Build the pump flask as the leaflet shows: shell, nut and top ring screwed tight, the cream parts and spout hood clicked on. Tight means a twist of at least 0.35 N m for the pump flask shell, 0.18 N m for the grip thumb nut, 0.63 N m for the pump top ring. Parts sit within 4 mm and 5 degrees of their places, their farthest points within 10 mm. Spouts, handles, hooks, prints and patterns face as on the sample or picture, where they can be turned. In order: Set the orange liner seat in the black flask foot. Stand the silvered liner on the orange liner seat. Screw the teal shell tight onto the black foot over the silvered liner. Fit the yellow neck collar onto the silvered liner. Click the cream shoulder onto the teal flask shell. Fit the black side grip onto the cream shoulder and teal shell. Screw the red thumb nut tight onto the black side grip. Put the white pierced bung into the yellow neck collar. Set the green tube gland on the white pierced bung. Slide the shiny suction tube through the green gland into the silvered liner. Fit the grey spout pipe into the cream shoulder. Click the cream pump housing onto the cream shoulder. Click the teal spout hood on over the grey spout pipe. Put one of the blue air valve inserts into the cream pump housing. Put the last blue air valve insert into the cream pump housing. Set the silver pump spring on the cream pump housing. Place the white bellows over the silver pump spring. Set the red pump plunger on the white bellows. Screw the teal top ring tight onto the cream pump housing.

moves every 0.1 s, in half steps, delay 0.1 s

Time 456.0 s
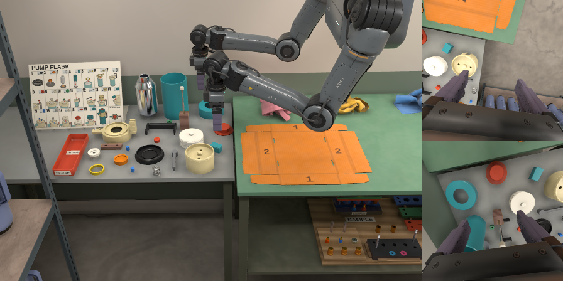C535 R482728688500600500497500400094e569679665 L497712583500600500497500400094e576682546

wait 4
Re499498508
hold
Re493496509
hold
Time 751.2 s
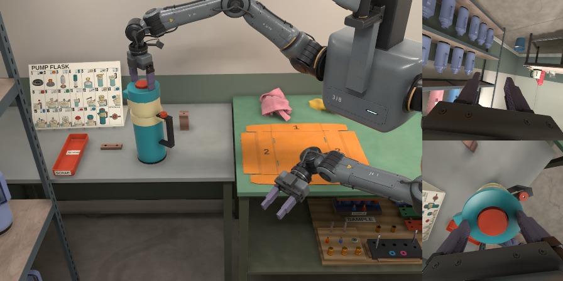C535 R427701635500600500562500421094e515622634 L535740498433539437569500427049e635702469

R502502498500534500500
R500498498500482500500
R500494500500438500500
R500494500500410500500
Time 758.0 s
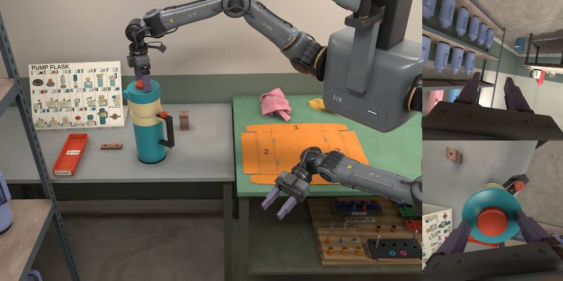C535 R427701635500600500553500415094e515622634 L535740498433539437569500427049e635702469

R500500500500388500500
R502500500500386500500
R500500500500388500500
R500500500500388500500e485520492
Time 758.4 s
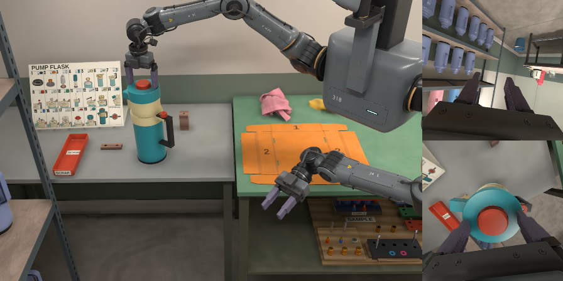C535 R427701635500600500599500485094e514623632 L535740498433539437569500427049e635702469

R500500500500390500500
R500500500500410500500
R500500498498438500500
R500502498498468498500
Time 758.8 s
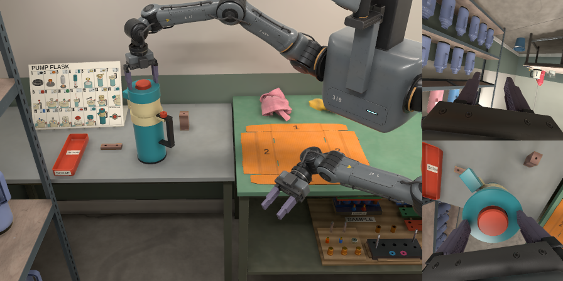C535 R427701635500600501583500556094e511627631 L535740498433539437569500427049e635703469

R500500500
R500500500500500500500
hold
R502502500
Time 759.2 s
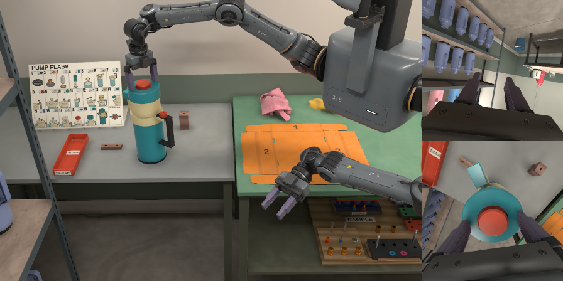C535 R427701635500600500577500564094e511628631 L535740498433539437569500427049e635703469

R502508502
R502516502500502500500
R508530503500512500500
R512544503500520500500
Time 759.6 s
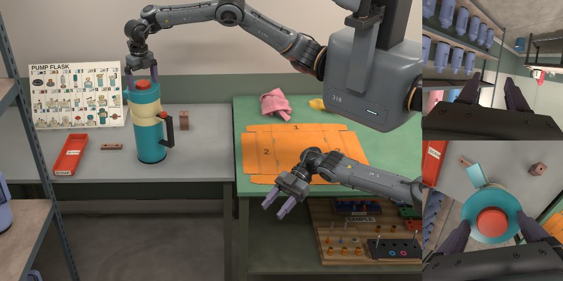C535 R427702635500600500578500562094e511627630 L534740498433539437569500427049e635702469

R514548504500516500500
hold
hold
hold
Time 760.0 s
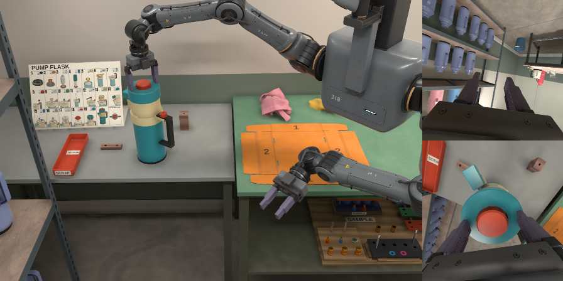C535 R428702635500600500583500556094e512626629 L533740498433539437569500427049e635702469

R512548503500552498500
R512548501498592498500
R514548504500566500500
R514548504500526500500
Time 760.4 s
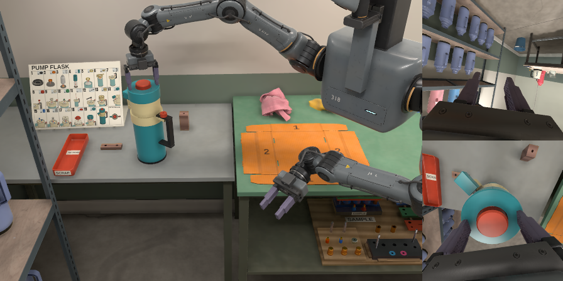C535 R428702635500600500598500520094e513624630 L533740498433539437569500427049e635702469

hold
hold
R514548504500530500500
R514548504500558500500
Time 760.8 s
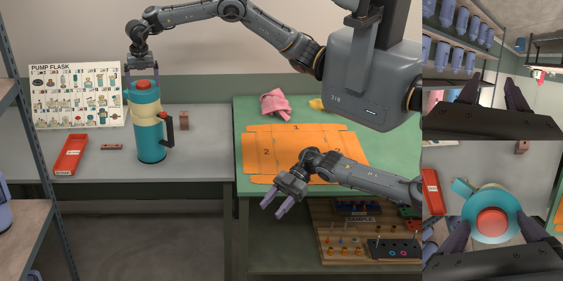C535 R428702635500600500599500513094e513624630 L533739498433539437569500427049e635702469

R512548503500568500500
R512544503500564500500
R506522501500542500500
R498500500
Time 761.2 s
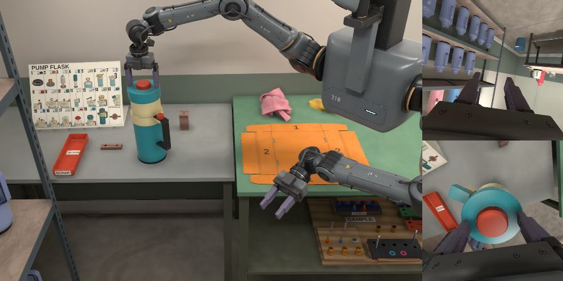C535 R428702635500600500596500473094e514623631 L534740498433539437569500427049e635703469

R498496500500508500500
R496496500
R496496500
hold
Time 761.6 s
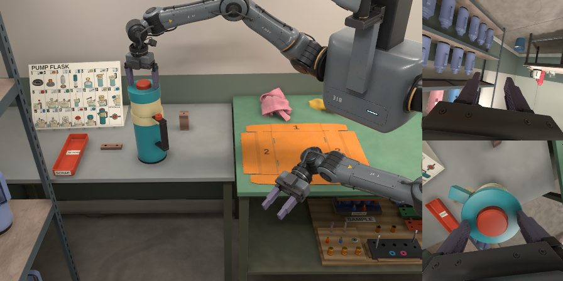C535 R427701635500600500595500469094e514624632 L535740498433539437569500427049e635703469

hold
hold
hold
R500502500
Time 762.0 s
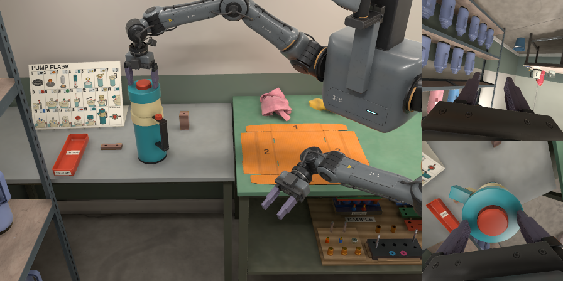C535 R427701635500600500595500468094e514623632 L535740497433539437569500427049e635703469

hold
hold
hold
R500488500
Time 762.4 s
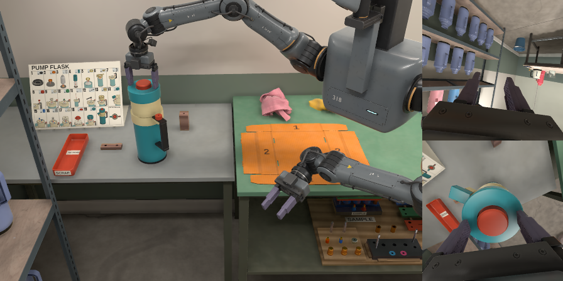C535 R427702635500600500595500468094e514623632 L535740498433539437569500427049e635703469

R502472500
R514458498
R531452494
R552450488
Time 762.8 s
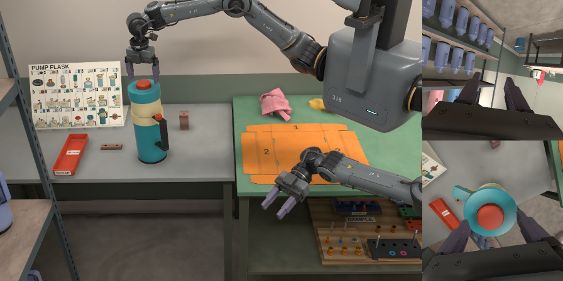C535 R431693634500600500595500468094e518618632 L535740498433539437569500427049e635703469

R568452486
R566458488
R556464489
R539474493
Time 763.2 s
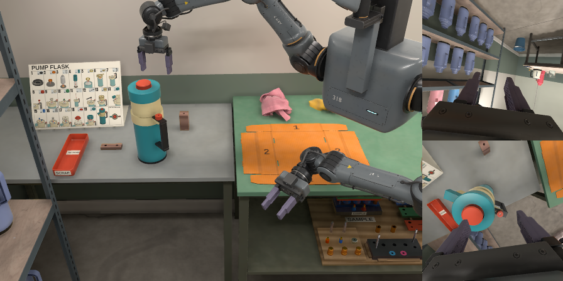C535 R445683631500600500595500468094e532606628 L535740497433539437569500427049e635703469

R527484495
R514492498
hold
hold
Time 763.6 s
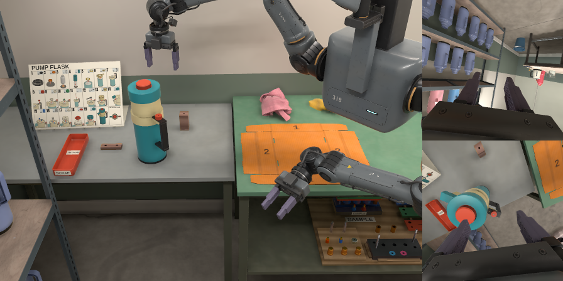C535 R448681631500600500595500468094e535604628 L535740497433539437569500427049e635703469

hold
hold
hold
hold
